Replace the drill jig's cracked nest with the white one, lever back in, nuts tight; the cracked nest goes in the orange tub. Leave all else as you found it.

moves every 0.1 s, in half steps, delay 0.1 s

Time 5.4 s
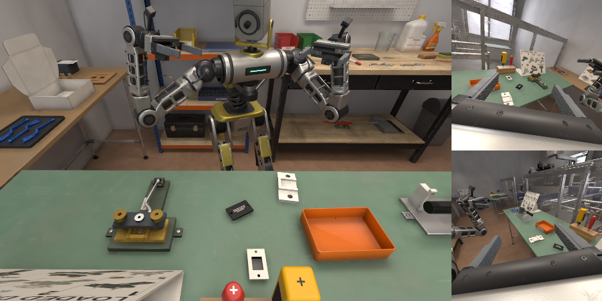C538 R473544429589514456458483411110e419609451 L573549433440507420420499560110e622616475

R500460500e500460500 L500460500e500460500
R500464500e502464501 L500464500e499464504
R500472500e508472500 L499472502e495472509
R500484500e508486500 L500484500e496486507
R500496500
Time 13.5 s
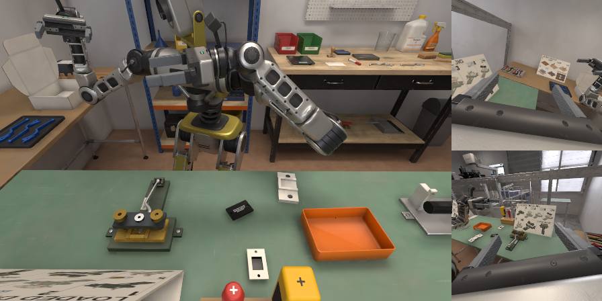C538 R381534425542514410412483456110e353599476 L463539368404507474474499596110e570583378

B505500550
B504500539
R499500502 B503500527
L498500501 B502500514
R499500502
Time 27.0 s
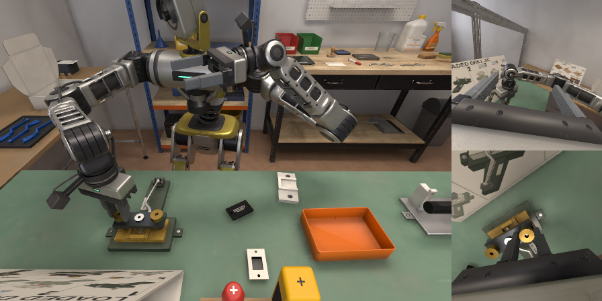C538 R436614333500600500402500520029e392568389 L474539365408507462461499592110e579583388

R500500500500386500500
R500500500498386499500
R500500500498386499500
R500500500500386500500
R500500500500386500500
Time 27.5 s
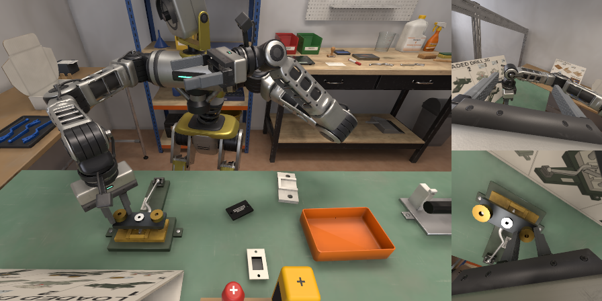C538 R436614333500600500433500426029e392567389 L474539365408507462461499592110e579583388

R500500500500386500500
R500500500500386500500
R500500500500386500500
R500500500500386500500
R500500500500386500500
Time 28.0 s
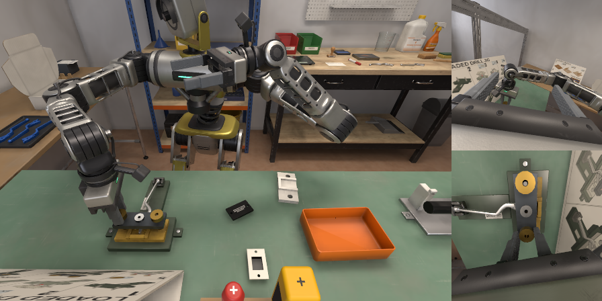C538 R436614333500600500540500408029e392566389 L474539365408507462461499592110e579583388

R500500500500386500500
R500500500498386499500
R500500500498386499500
R500500500500386500500
R500500500500386500500
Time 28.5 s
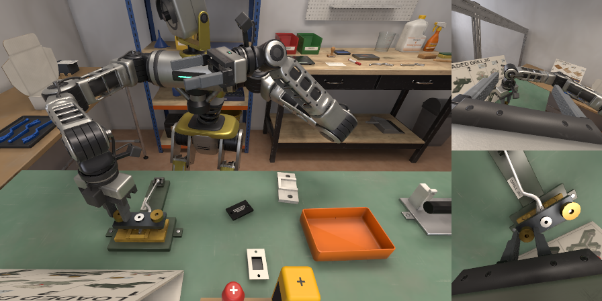C538 R436614333500600500599500488029e392565389 L474539365408507462461499592110e579583388

R500500500500394500510
R500500500500432500509
R500500500500474500500
hold
hold
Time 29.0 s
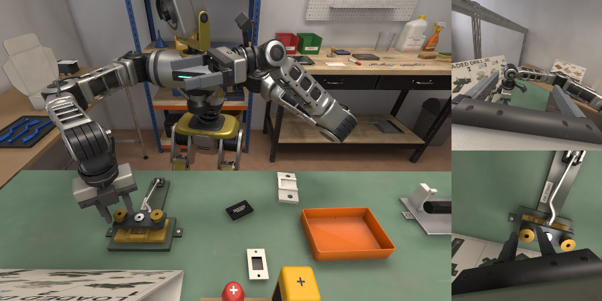C538 R436614333500600500588500548038e392565389 L474539365408507462461499592110e579583388

hold
R500500500500546500500
R500500500500592500500
R500500500500612500500
R500500500500614500500e499510502
R500500500500614500500
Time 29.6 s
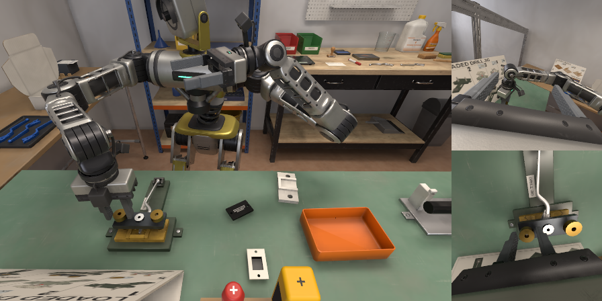C538 R436614333500600500600500497038e392565389 L474539365408507462461499592110e579583388

R500500500500614500500
R500500500500614500500
R500500500501614498500
R500500500500614500500
R500500500500614500500
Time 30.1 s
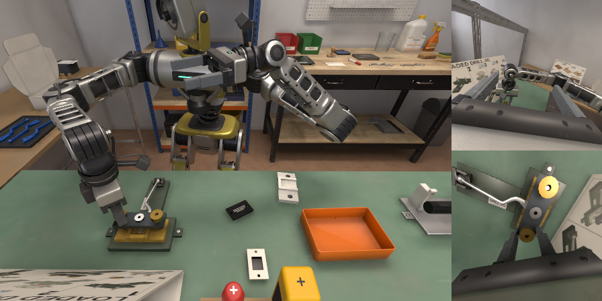C538 R436614333500600500538500408038e392567389 L474539365408507462461499592110e579583388

R502500501500614500500
R500500500500614500500
R500500500500614500500
R500500500500614500500
R500500500500614500500
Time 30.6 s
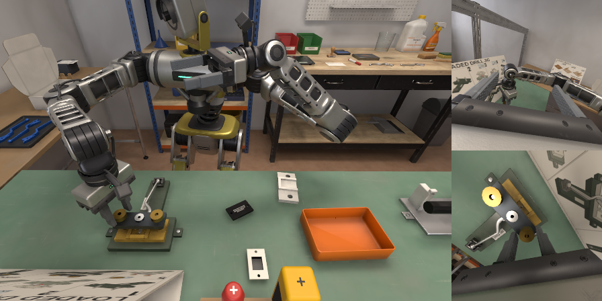C538 R436614333500600500439500421038e392567389 L474539365408507462461499592110e579583388

R500500500500614500500
R500502500500614500500
R500502500500614500500
R500500500500614500500
R500498500500612500500
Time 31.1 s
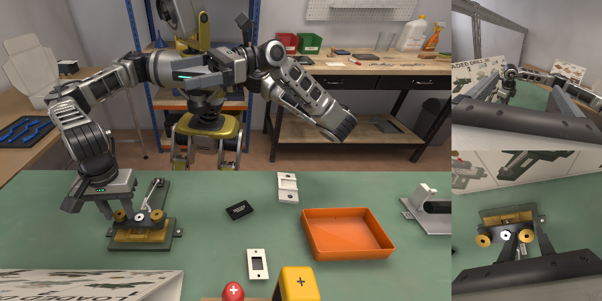C538 R436614333500600500401500513038e392568389 L474539365408507462461499592110e579583388

R500500500500612500500e505510497
R500500500500614500500
R500500500500614500500
R500500500500614500500
R500500500502614501500
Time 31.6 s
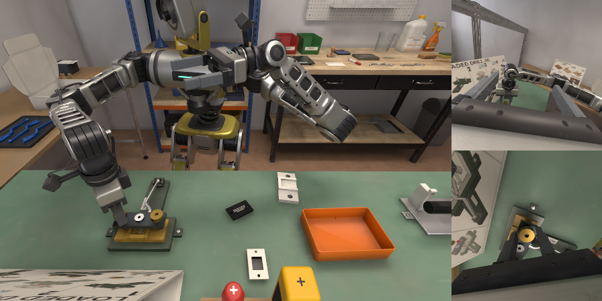C538 R436614333500600499460500592038e393571389 L474539365408507462461499592110e579583388

R500500500501614498500
R500500500500614500500
R498500501500606500500
R500500500500568500500
R500500500500526500500
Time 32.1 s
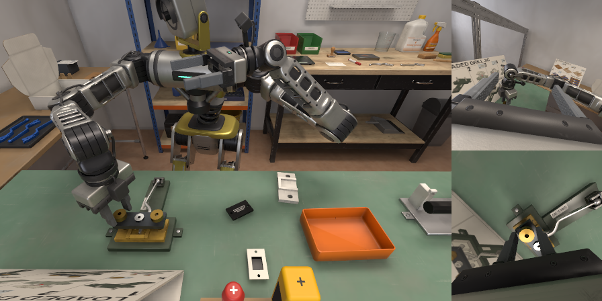C538 R436614333500600500555500584038e393572389 L474539365408507462461499592110e579583388

hold
R500500500500500500462
hold
hold
hold
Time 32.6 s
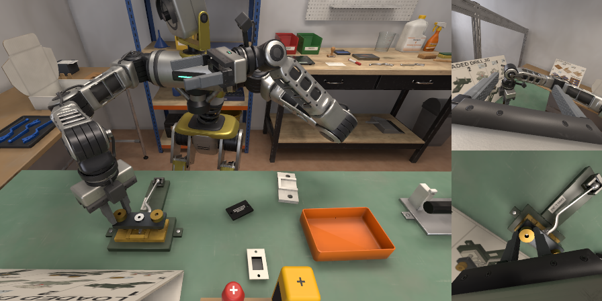C538 R436614333500600500559500581029e393572389 L474539365408507462461499592110e579583388

R500500500500492500500
R500500500500452500500
R500500500500412500500
R500500500500392500500
R500500500500386500500
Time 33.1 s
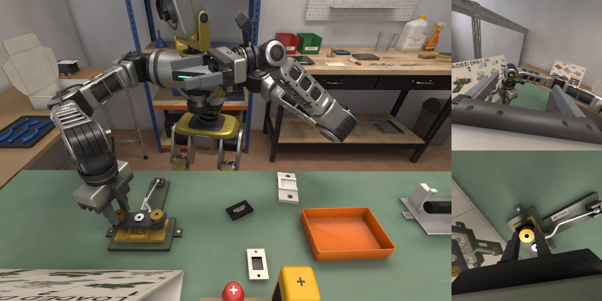C538 R436614333500600500520500598029e393571389 L474539365408507462461499592110e579583388

R500500500500386500500
R500500500500386500500
R500500500500386500500
R500500500500386500500
R500500500500386500500
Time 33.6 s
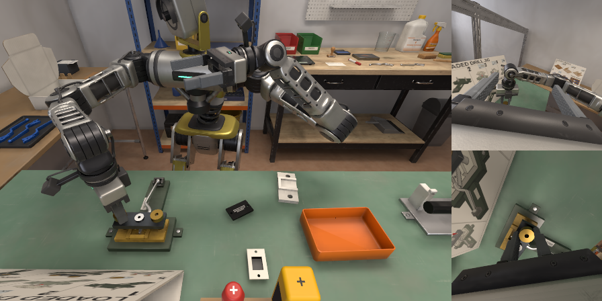C538 R436614332500600500419500559029e392569389 L474539365408507462461499592110e579583388

R499500502500386500500
R499500502500386500500
R499500502500386500500
R500500500500386500500
R500500500500386500500
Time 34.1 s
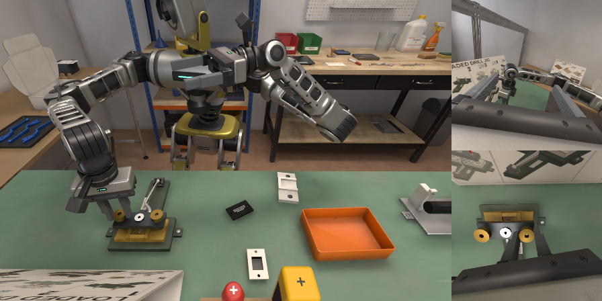C538 R436614332500600500405500469029e392568389 L474539365408507462461499592110e579583388

R499500502500386500500
R499500502500386500500
R499500502500386500500
R500500500500386500500
R500500500500386500500
